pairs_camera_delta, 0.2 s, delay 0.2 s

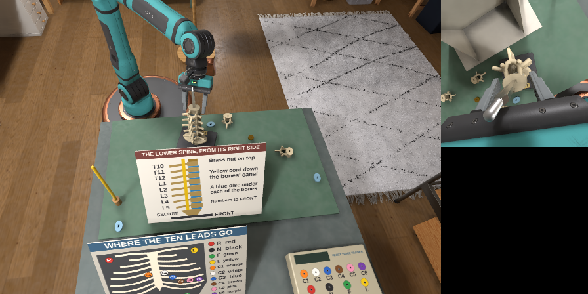R -94 -142 964, -10 82 56, -98 -17 8, 57. Base. Camera 989, 4 -53 -84

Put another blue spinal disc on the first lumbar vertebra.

position x=+4 y=-22 z=+1 rotation rx=-1.0 ry=+3.3 rz=-2.1 | base forward=+0 left=+0 turn_left=+0.0
